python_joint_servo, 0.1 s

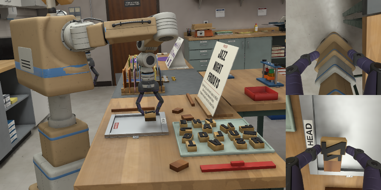R joints 98 40 -113 122 -71 -6 27, 317 -265 59, 1 0 -100, -80 60 -1, 45, tips 0 -31 146, 0 31 146. L joints 116 46 -122 132 -69 3 -53, 298 299 117, 0 1 -100, 71 -70 0, 56, tips 0 37 146, 0 -36 147. Torso joints 503. Base. Camera -463 -1305 467, 56 79 -25, 80 -59 -6
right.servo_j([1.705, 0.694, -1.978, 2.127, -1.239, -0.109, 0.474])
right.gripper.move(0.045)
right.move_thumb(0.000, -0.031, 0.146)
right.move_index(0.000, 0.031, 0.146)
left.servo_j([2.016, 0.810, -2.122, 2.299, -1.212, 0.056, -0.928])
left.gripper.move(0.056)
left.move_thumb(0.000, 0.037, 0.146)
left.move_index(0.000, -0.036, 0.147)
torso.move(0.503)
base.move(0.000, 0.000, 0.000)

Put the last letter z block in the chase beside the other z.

right.servo_j([1.706, 0.688, -1.977, 2.121, -1.239, -0.105, 0.474])
right.gripper.move(0.031)
right.move_thumb(0.000, -0.020, 0.143)
right.move_index(0.000, 0.015, 0.142)
left.servo_j([2.015, 0.809, -2.122, 2.298, -1.212, 0.057, -0.929])
left.move_thumb(0.000, 0.036, 0.146)
